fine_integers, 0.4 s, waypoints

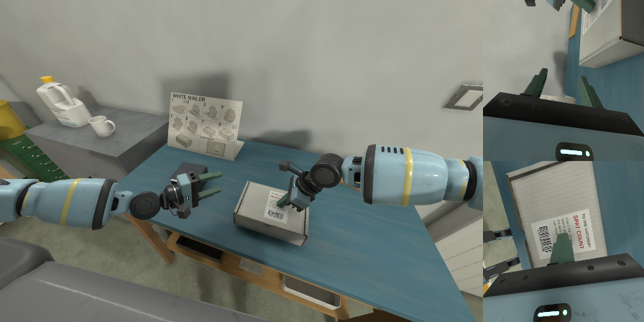R 491 -51 89, 6 42 -91, 99 -14 0, 0. L 482 167 157, 68 -71 -17, -12 12 -99, 60. Base. Camera 149 17 563, 74 15 -66, 20 -98 0
49131,-5121,8935,-21280,-18436,-4671,0,48213,16732,15745,-7829,19470,-16390,5988,0,0,0

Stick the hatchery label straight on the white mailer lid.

48448,-4957,9382,-21278,-18432,-4610,15,49110,18370,16100,-7848,19492,-16402,5988,1,-13,0
